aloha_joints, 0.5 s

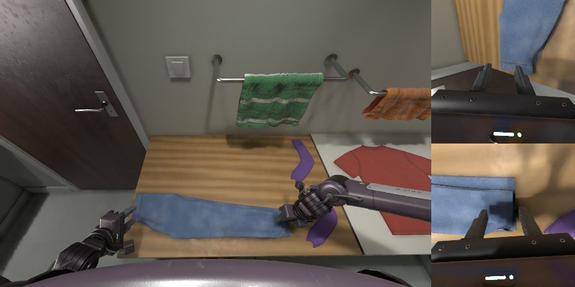R joints 61 68 -110 108 -42 -16 -59, 316 -276 819, 0 15 -99, 0 -99 -15, 54. L joints -50 -9 32 129 -46 -26 101, 306 293 917, 70 -13 -71, -70 12 -71, 40. Torso joints 852. Base. Head 0 52. Camera 128 -1 1556, 61 0 -79, 0 -100 0
[-0.865, -0.152, 0.565, 2.254, -0.802, -0.456, 1.762, 0.36, 1.069, 1.181, -1.925, 1.882, -0.728, -0.286, -1.023, 0.49, 0.852, 0.000, 0.000, 0.000, 0.002, 0.907]

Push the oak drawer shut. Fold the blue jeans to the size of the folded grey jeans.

[-0.864, -0.151, 0.566, 2.254, -0.803, -0.456, 1.763, 0.36, 1.030, 1.136, -1.934, 1.821, -0.685, -0.285, -1.046, 0.53, 0.851, 0.000, 0.000, 0.000, 0.002, 0.905]
